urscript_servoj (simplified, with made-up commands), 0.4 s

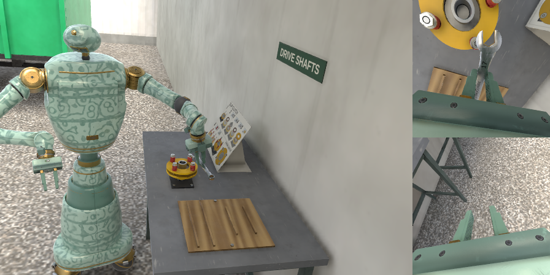R joints 36 54 -65 127 31 -82 -86, 456 -219 76, 71 4 -70, 5 -100 0, 33. L joints 72 40 -56 64 102 -130 59, 569 408 161, -3 21 -98, 5 98 21, 18. Torso joints 378. Base. Camera 1786 -248 890, -80 44 -40, 44 89 10
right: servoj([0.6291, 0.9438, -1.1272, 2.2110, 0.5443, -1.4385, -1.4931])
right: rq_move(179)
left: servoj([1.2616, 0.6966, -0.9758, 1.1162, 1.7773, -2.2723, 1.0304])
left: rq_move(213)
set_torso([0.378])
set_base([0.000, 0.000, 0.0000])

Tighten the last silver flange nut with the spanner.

left: servoj([1.3135, 0.5954, -1.0031, 0.8849, 1.7176, -2.2438, 1.1950])
left: rq_move(254)
set_base([0.000, 0.000, 0.0001])
